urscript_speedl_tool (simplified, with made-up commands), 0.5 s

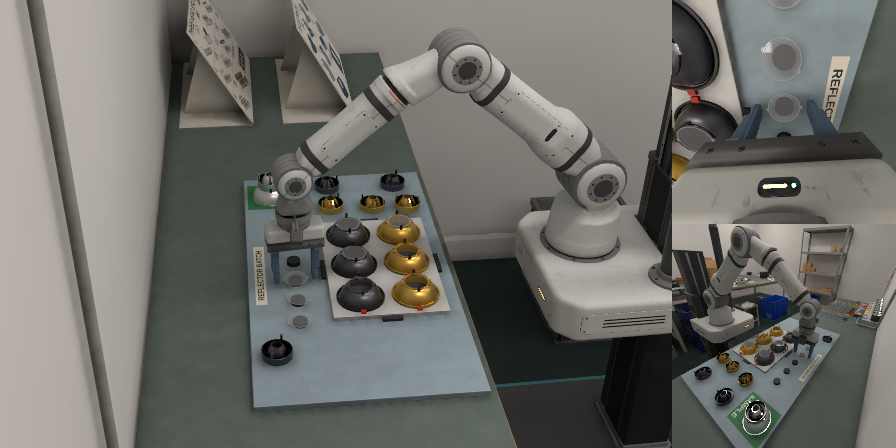R -80 1133 1561, 1 100 0, -98 1 -19, 64. Base. Camera 1166, 0 54 84, 100 0 0

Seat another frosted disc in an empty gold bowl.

speedl(in_tool([0.001, -0.001, 0.001, 0.00, 0.00, 0.00]), a=5)
rq_move(143)
set_base([0.000, 0.000, 0.000])
